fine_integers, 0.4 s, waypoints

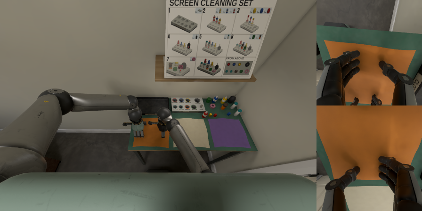R 445 -31 23, 0 -1 -100, 100 0 0, 44, tips 0 -31 145, 23 31 146, 0 31 146, -23 31 146. L 449 130 22, -1 0 -100, 100 0 -1, 46, tips 0 33 145, 23 -31 147, 0 -31 147, -23 -31 147. Base. Head 0 54. Camera 128 1 788, 58 0 -81, 0 -100 0
44548,-3116,2287,22221,22190,-111,4436,0,-3148,14461,2303,3058,14646,0,3058,14646,-2303,3058,14646,44886,13025,2193,-22236,-22157,128,4579,0,3255,14475,2303,-3094,14663,0,-3093,14663,-2303,-3093,14663,0,0,0,13,9482

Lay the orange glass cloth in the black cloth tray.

44555,-3077,1689,22218,22188,-94,4540,0,-3233,14473,2303,3113,14653,0,3113,14653,-2303,3113,14653,44866,13066,1741,-22238,-22163,127,4598,0,3247,14484,2303,-3113,14691,0,-3113,14691,-2303,-3113,14691,-11,-3,0,13,9476
